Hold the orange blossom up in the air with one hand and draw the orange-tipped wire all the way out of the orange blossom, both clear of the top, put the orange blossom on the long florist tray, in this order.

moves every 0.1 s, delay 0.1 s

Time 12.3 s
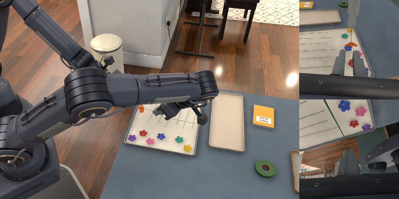C543 R508672416447578533447500415000e470605366 L491674426578547458453500412014e393589465

hold
hold
hold
R498501500502500504500 L500500498500499499500
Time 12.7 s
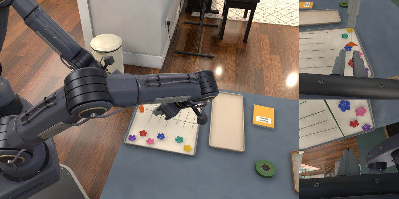C543 R508672416447578533447500415000e470605366 L491674426578547458453500412014e393589465

R498503500504500508500 L502501496499497498500
R499505500505500510500 L505502493499496498500
R499504501505500509500 L506502493499496499500
L507500495500498499500
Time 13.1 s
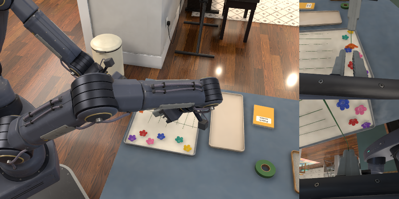C543 R507674416438569537447498415000e475611366 L493674424580545461456500410014e395589458

L508499496
R498499500500500500500 L508499496
R498499500 L509499495
L508499495
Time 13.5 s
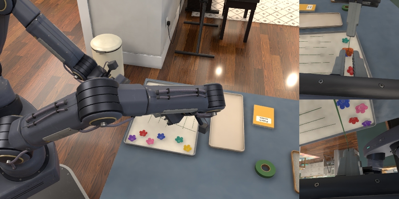C543 R507674416436567539447498415000e475611366 L497674422581545462457500410014e397591456

L508499495
L506499496
L504499498
L499499501
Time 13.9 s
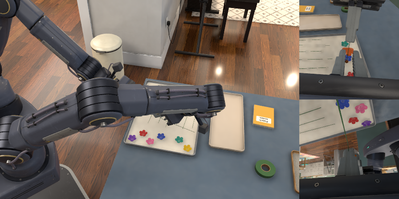C543 R507674416436567539447498415000e475611366 L500674420581545462457500410014e399592456

L495498503
L492498504
L490498504
hold
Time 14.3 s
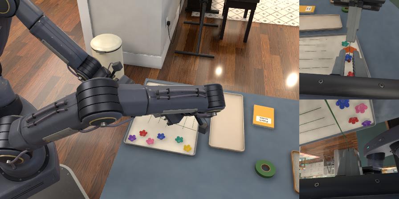C543 R507674417436567538447498415000e475611366 L498674421581545462457500410014e397591456

L497499501
hold
L498499500500500500486
L498499500
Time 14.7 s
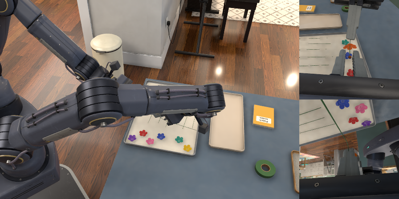C543 R507674416436567539447498415000e475611366 L498674422581545462457500410014e397591456

hold
hold
hold
L499499500
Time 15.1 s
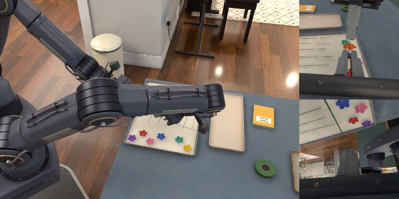C543 R507674417436567539447498415000e475611366 L497674422581545462457500410004e397591456

hold
hold
hold
hold
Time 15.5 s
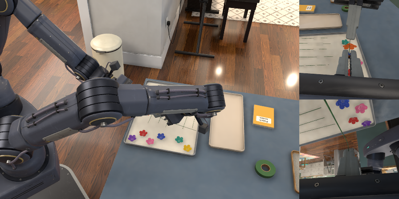C543 R507674416436567539447498415000e475611366 L497674422581545462457500410003e397591456

hold
hold
hold
hold
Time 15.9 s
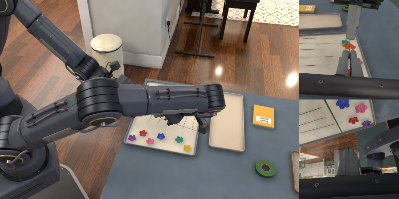C543 R507674416436567539447498415000e475611366 L497674422581545462457500410003e397591456

hold
hold
hold
hold
